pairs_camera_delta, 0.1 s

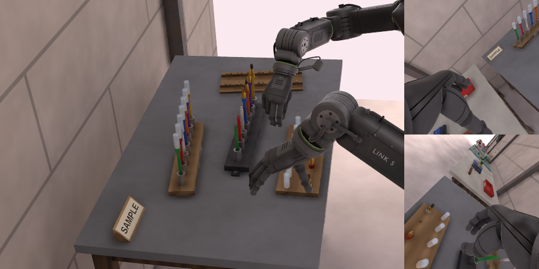R 204 -40 1760, 2 83 56, -46 50 -73, 22, tips 12 22 105, 20 56 105, 5 57 105, -8 34 55, -18 33 50. L 152 98 1283, 9 82 56, 97 5 -23, 81, tips 13 10 103, 18 -89 104, 3 -90 105, -11 -90 102, -24 -88 86. Base. Camera 1929, -9 -82 -56

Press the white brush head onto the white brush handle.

R: position x=+29 y=+49 z=-27 rotation rx=-0.3 ry=-6.2 rz=-6.9 grip=+1 thumb thumb_x=+0 thumb_y=+0 thumb_z=+0 index index_x=+0 index_y=+0 index_z=+0 middle middle_x=+0 middle_y=+1 middle_z=+0 ring ring_x=+0 ring_y=+0 ring_z=-1 little little_x=+0 little_y=+0 little_z=+0 | L: position x=+0 y=+0 z=+0 rotation rx=+0.0 ry=+0.0 rz=+0.1 | base forward=+0 left=+0 turn_left=+0.0
